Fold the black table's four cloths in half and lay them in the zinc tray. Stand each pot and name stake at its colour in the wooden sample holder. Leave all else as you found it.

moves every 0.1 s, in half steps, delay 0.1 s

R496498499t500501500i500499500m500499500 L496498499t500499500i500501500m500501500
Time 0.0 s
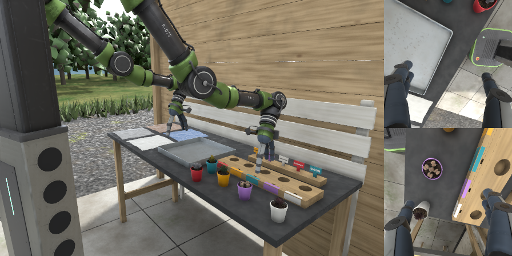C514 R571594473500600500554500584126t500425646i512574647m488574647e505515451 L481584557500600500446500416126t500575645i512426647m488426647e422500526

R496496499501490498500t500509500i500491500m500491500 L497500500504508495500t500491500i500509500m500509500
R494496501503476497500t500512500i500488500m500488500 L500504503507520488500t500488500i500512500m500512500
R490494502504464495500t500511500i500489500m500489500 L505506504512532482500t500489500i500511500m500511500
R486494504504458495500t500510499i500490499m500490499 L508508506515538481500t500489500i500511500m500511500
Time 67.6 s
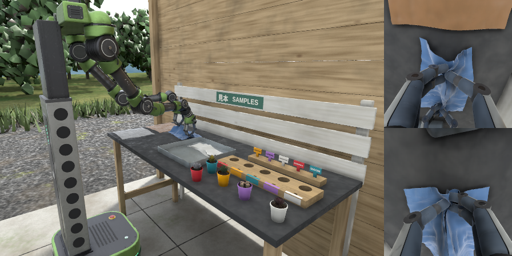C514 R497624680500600500416500446000t500495641i512507644m488507644e428558603 L476613716500600500583500556000t500503641i512493646m488489644e381556672

R501474498
R501476498 L498496499
R501476498
R501476496 L497496497
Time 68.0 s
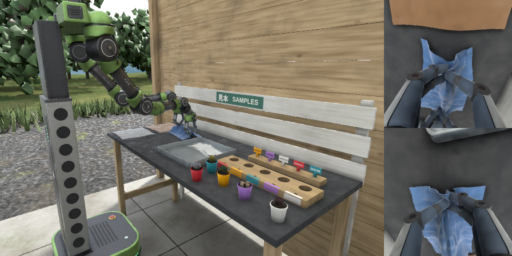C514 R498621680500600500416500446000t500495641i512507644m488507644e428558603 L476613716500600500583500556000t500503641i512493646m488489644e381556672

R501476496 L497496497
R501476496 L497496497
R501474498 L496494499
R499470497 L495484496
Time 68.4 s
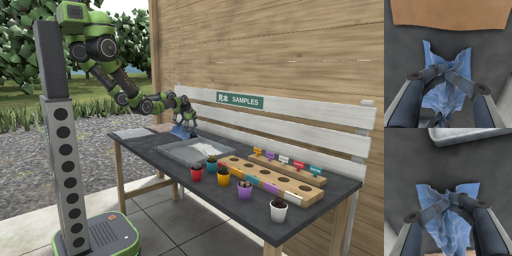C514 R498617679500600500416500446000t500495641i512507644m488507644e428558602 L475613716500600500583500556000t500503641i512493646m488489644e381556671

R497464497 L493474496
R495462496500498500500 L493466496
R496460494 L491462495
R496460494 L491462495500498500500
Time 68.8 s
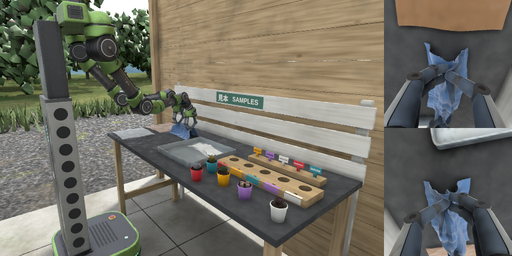C514 R498612679500600500416500446000t500495641i512507644m488507644e428559602 L475610715500600500583500556000t500503641i512493646m488489644e380557671

R496460494500498500500 L491462495
R495460496 L494464494
R495460496 L492464493
R495460496500498500500 L492464493
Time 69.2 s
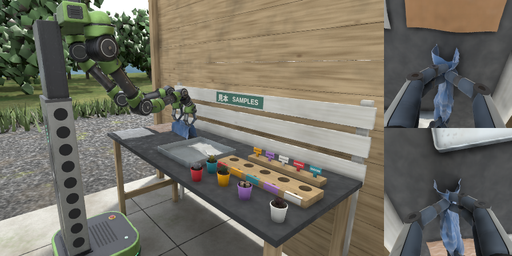C514 R498605678501600500417501445000t500495641i512507644m488507644e428559602 L474603715500600500583500556000t500503641i512493646m488489644e380557671

R495458496 L491462495
R495458496 L491462495500498500500
R494460494499498502500 L490462492
R484462486 L478464484
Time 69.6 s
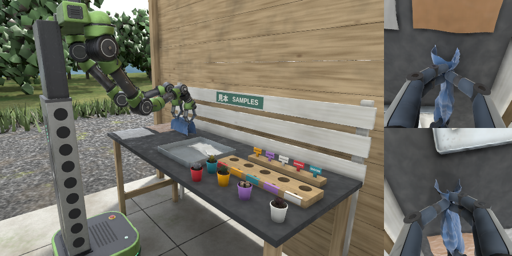C514 R497598678500600500417501444000t500495641i512507644m488507644e428559602 L472597714500600500582500557000t500503641i512493646m488489644e379557670

R472466478500496500500 L467468474500498500500
R461468470 L456470468500496500500
R456470468500496500500 L451468465
R456470466 L451468463499496502500
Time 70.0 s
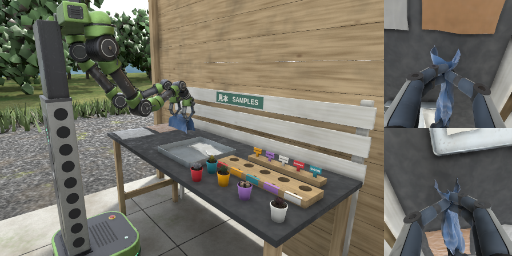C514 R493593675500600500418500442000t500495641i512507644m488507644e426561600 L468592711500600500582500558000t500503641i512493646m488489644e376560668

R456472466499496502500 L451472463
R453480463 L448480461
R448488459 L443490458
R441496455 L437496454
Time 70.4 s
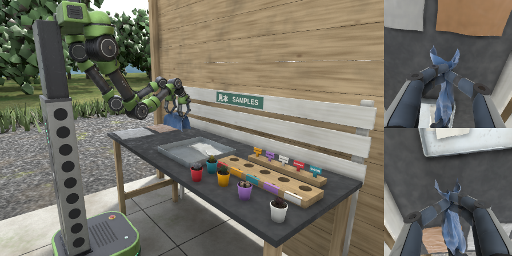C514 R486588669500600501419500441000t500495641i512507644m488507644e422564596 L460587705500600500581500559000t500503641i512493646m488489644e371564665

R437498454 L436498451
R437498454 L436498451
R439498454 L437498454
R441500455 L437498454
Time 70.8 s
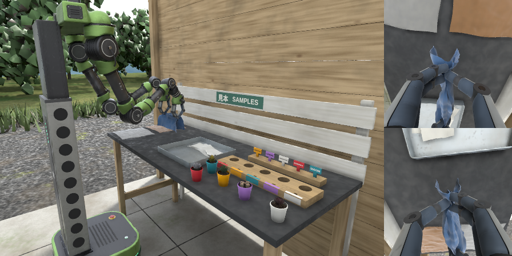C514 R476587662500600501420500441000t500495641i512507644m488507644e415569589 L449587697500600500581500559000t500503641i512493646m488489644e362569660

R439500454 L437500454
R437500454 L437500454
R437498454 L437500454
R440500452 L436498451
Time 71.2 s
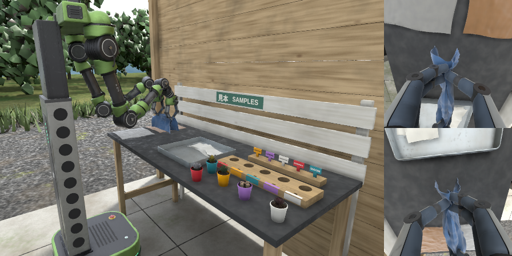C514 R466587654500600501420500441000t500495641i512507644m488507644e408572581 L439587689500600500581500559000t500503641i512493646m488489644e352572656

R439500454 L436498453
R439500454 L437498454
R439498454 L437500454
R439498454 L438500452
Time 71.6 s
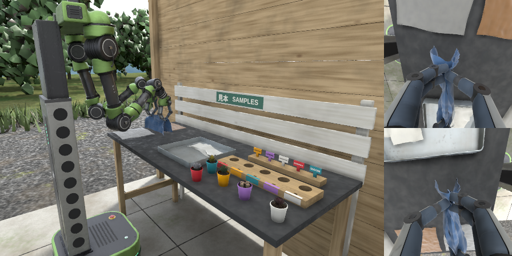C514 R456588646500600500420500441000t500495641i512507644m488507644e402575573 L428587681500600500581500559000t500503641i512493646m488489644e342575652

R443498456 L439500454
R458500469 L456500468
hold
hold
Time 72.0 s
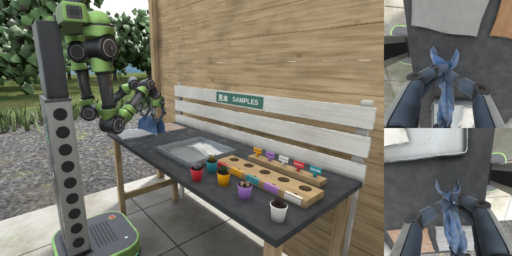C514 R446587639500600500420500441000t500495641i512507644m488507644e396576564 L419587674500600500581500559000t500503641i512493646m488489644e332576649

hold
hold
R499498497
hold
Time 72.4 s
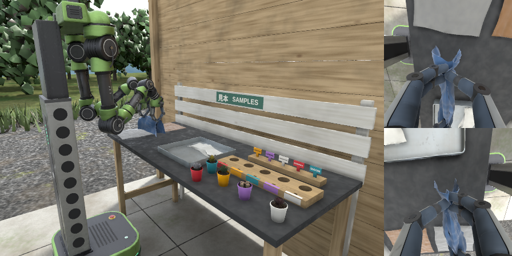C514 R446588639500600500420500441000t500495641i512507644m488507644e396576564 L418587673500600500581500559000t500503641i512493646m488489644e332576649

hold
R497498497 L497498497
L499500497
hold
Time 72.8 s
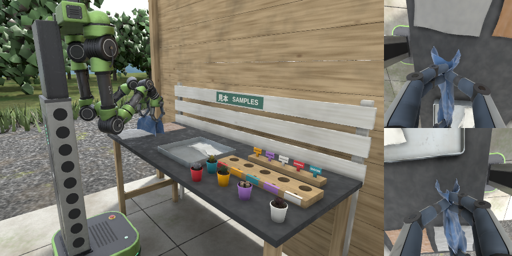C514 R446587639500600500420500441000t500495641i512507644m488507644e396576564 L418587673500600500581500559000t500503641i512493646m488489644e332576649

hold
hold
hold
hold
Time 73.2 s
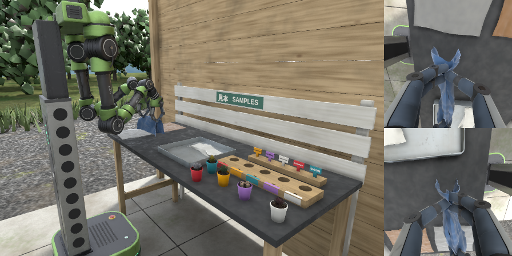C514 R445587639500600500420500441000t500495641i512507644m488507644e395576563 L418587673500600500581500559000t500503641i512493646m488489644e331576649

B500498500
B498492500
B495482500
B492471500
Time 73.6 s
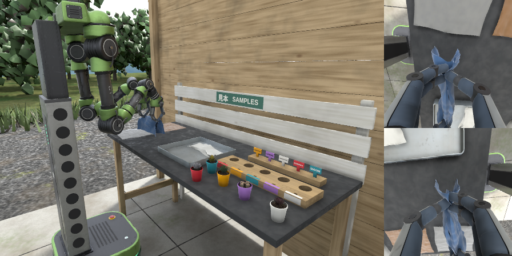C514 R446587638500600500420500441000t500495641i512507644m488507644e396576562 L418587672500600500581501559000t500503641i512493646m488489644e332576648

B490461500
B489453500
B487446500
B485441500
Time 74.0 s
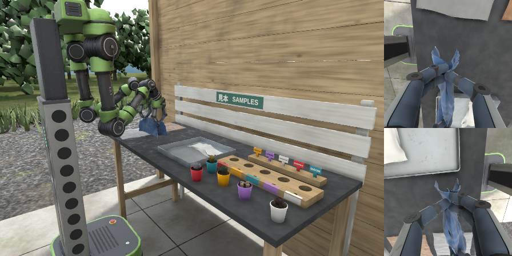C514 R452587623500600500420500441000t500495641i512507644m488507644e402576547 L424587657500600500581500559000t500503641i512493646m488489644e338576633

B484437500
R499498497501500498500 B483434500
R499498497 B483433499
B483434499
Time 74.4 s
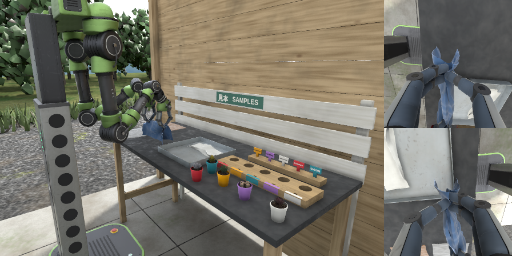C514 R462587598500600500420500441000t500495641i512507644m488507644e412576522 L435587632500600500581500559000t500503641i512493646m488489644e348576608

B484436500
B485440500
B487446500
B488453500
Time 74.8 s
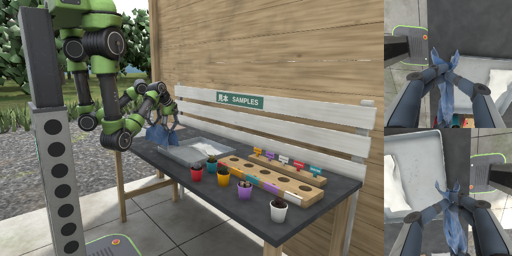C514 R473587571500600501419501441000t500495641i512507644m488507644e423576496 L446587605499600500581500559000t500503641i512493646m488489644e359576582

B490461500
B492470500
B495480500
B498490500
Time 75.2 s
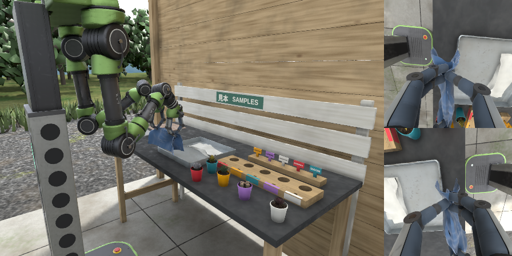C514 R480587554500600501419501441000t500495641i512507644m488507644e430576480 L453587589499600500581500559000t500503641i512493646m488489644e366576565

hold
hold
hold
L497498497501500498500
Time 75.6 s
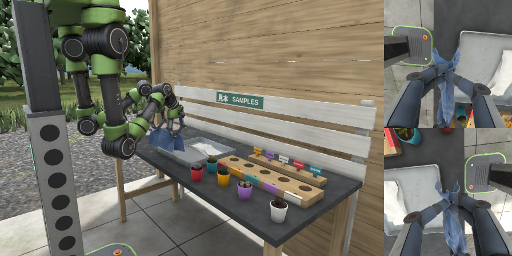C514 R481587553500600500419500441000t500495641i512507644m488507644e431576477 L453587587499600500581501559000t500503641i512493646m488489644e367576563

hold
L499498496
hold
hold
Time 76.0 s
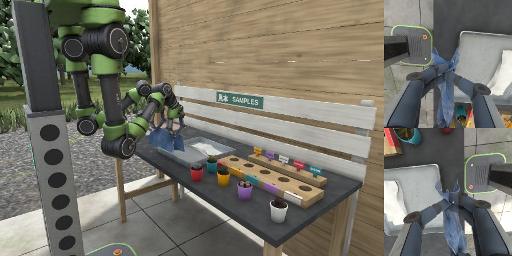C514 R481587552500600500419500441000t500495641i512507644m488507644e431576477 L453587587500600500581500559000t500503641i512493646m488489644e366576563

hold
hold
hold
hold
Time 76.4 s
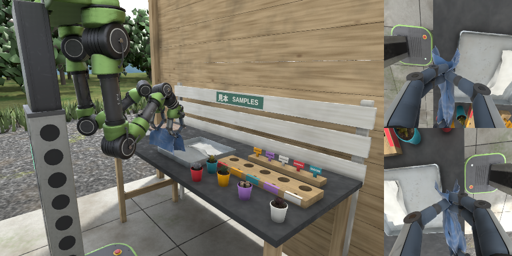C514 R481587553500600500419500441000t500495641i512507644m488507644e431576477 L453587587500600500581500559000t500503641i512493646m488489644e367576563

hold
R496506499 L498506499
R495512496 L496512499
R495516496 L494518498
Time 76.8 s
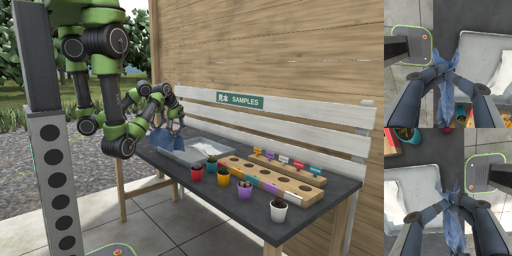C514 R481587553500600500419500441000t500495641i512507644m488507644e431576477 L453587587500600500581500559000t500503641i512493646m488489644e366576563

R493518496 L495518496
R493520496 L495520496
R493522496 L495522496
R493522496 L494524498
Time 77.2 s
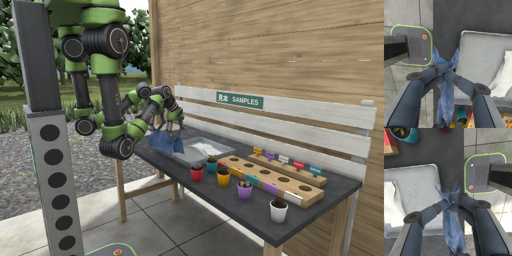C514 R480591552500600500419500441000t500495641i512507644m488507644e429576475 L453590587500600500581500559000t500503641i512493646m488489644e364576563

R493522496 L494524498
R493524496 L494524498
R491526495 L495524496
R491526495 L495526496
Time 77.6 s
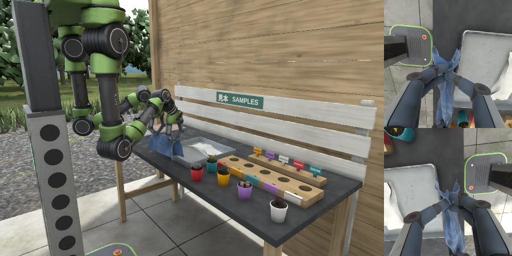C514 R479595551500600500419500441000t500495641i512507644m488507644e428576472 L452594586500600500581500559000t500503641i512493646m488489644e361576562

R491526495 L495528496
R493526496 L494528498
R493528496 L494528498
R498524499 L497524501
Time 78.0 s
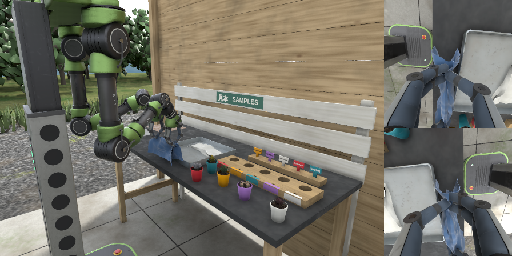C514 R478599551500600500419500441000t500495641i512507644m488507644e427576469 L452599586500600500581500559000t500503641i512493646m488489644e358576562

R503520503499498502500 L504520506499498502500
R512512508 L513512511
R521506513497500501500 L520508515
R526504517497500501500 L523504518497500501500
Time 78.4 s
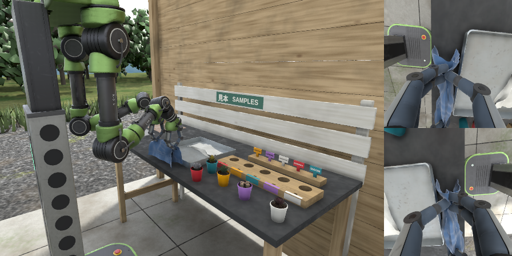C514 R478603551500600500420500440000t500495641i512507644m488507644e426576469 L452603587499600500580501560000t500503641i512493646m488489644e358576562

R525502519497500503500 L525502519497500503500
R525502519 L527500520
R525500519499500504500 L525502519499500504500
R527502520 L525502519
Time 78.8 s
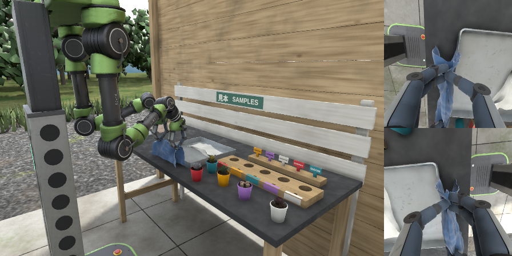C514 R483604554498600498420497440000t500495641i512507644m488507644e429576474 L457604590498600498580503560000t500503641i512493646m488489644e364576563

R527502522499500504500 L527502520497500503500
R527504520497500503500 L527504520497500503500
R527506520494500504500 L527506520496500505500
R525508519494500506500 L527510520496500507500
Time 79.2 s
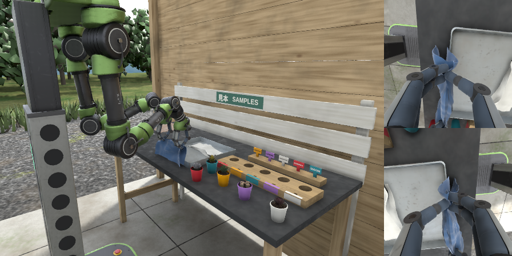C514 R488605558496600497420495440000t500495641i512507644m488507644e433576480 L461605594496600497580505560000t500503641i512493646m488489644e370576564

R523510518493500508500 L525508519493500508500
R516506514496500507500 L517506512
hold
L499500502499500502500
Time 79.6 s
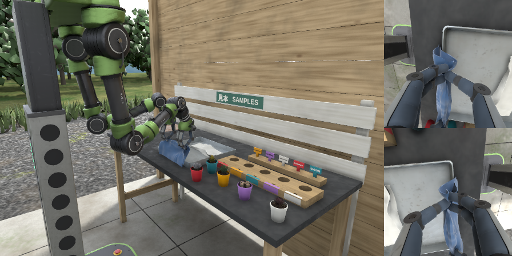C514 R492606561491599493420489441000t500495641i512507644m488507644e437575486 L466606597491599493580511559000t500503641i512493646m488489644e377575567

hold
L498498499
hold
hold
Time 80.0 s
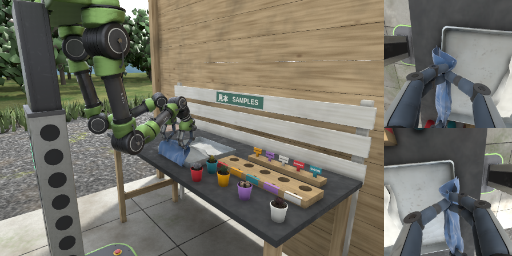C514 R492606561491599493420489441000t500495641i512507644m488507644e437575486 L466606597491599493580512559000t500503641i512493646m488489644e378575567

R500500500
R500500500 L500500500
R500500500
hold
hold
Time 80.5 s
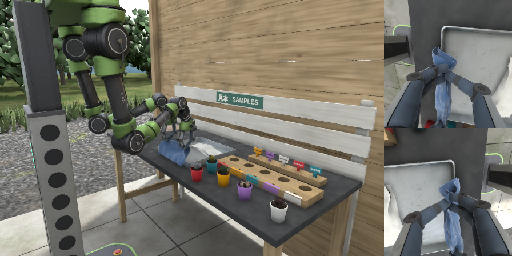C514 R492607562491599493420489441000t500495641i512507644m488507644e437575487 L466607597491599493580512559000t500503641i512493646m488489644e378575567

R508504507497500503500 L509502505497500503500
R516508514496500507500 L517508512496500507500
R525512519492500510500 L525510519492500510500
R527512520492500512500 L527512520492500510500
R525512519492500512500 L525512519492500512500
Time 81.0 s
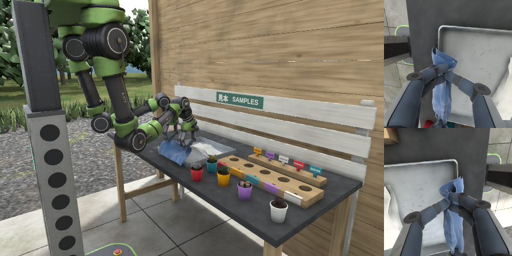C514 R495608563488599491421485441000t500495641i512507644m488507644e440574490 L468608599487599491579516559000t500503641i512493646m488489644e382574569

R524512516492500512500 L522512518492500512500
R520512515492500510500 L520512515492500512500
R520512515492500510500 L520512515492500510500
R518512515492500510500 L520514515492500510500
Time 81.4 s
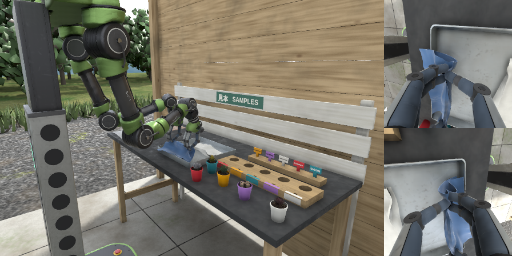C514 R499610567480597486422476442000t500495641i512507644m488507644e446572497 L473610602480597486578524558000t500503641i512493646m488489643e390572572

R519514513492500512500 L518514515491500509500
R519514513492500512500 L519514513490500511500
R519512513492500512500 L517512512492500512500
R516512514492500510500 L517512512492500512500
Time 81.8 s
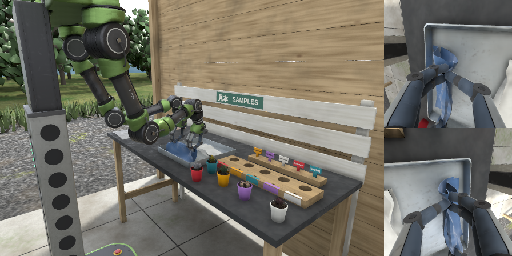C514 R502613569474595481424468443000t500495641i512507644m488507644e451569502 L476613605474595481576532556000t500503641i512493646m488489643e397569575

R517512512492500510500 L517512512492500510500
R517514512492500510500 L517514512493500508500
R515516511493500508500 L516516514493500508500
R515518511493500508500 L515518513493500508500
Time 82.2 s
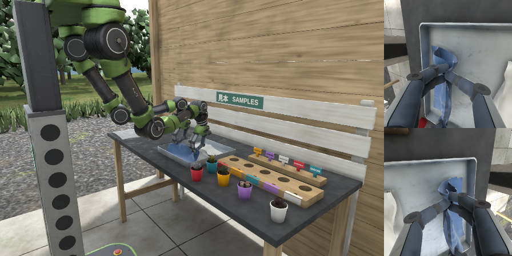C514 R505615571468592476427460445000t500495641i512507644m488507644e456565508 L479615607468592476574540555000t500503641i512493646m488489643e404565579

R515518511493500508500 L515518511493500508500
R515518511493500508500 L513518511495500509500
R513518511493500508500 L514518509495500509500
R513516511 L513516511496500507500
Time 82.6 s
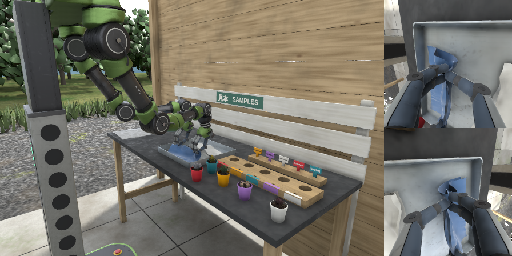C514 R508619573463589472429454447000t500495641i512507644m488507644e461561513 L482618609463589472571546553000t500503641i512493646m488489643e410561582

R514514509496502505500 L514514509496500505500
R512512508 L513512511497500503500
R514510509499500504500 L511510510
R512510508 L511510510497500501500
